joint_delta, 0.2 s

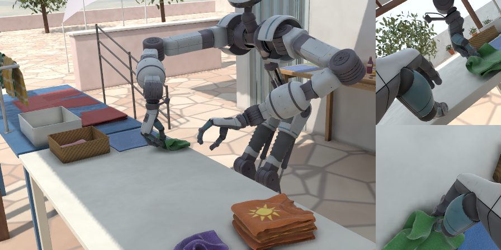R joints 112 14 -105 80 82 -70 68, 734 99 39, -50 1 -87, 87 0 -50, 0, tips 17 42 154, 30 60 154, 8 64 155. L joints 87 80 -105 129 -43 -41 115, 600 286 58, 58 -16 -79, -76 22 -61, 44, tips 21 -26 153, 29 -90 155, 6 -90 154. Torso joints 454. Base. Camera 1637 1887 747, -48 -82 -30, -85 52 -5

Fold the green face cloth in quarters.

R500499501497501499498500t506519493i499498497m498501496 L500500500500500500500501t500500500 B500500500
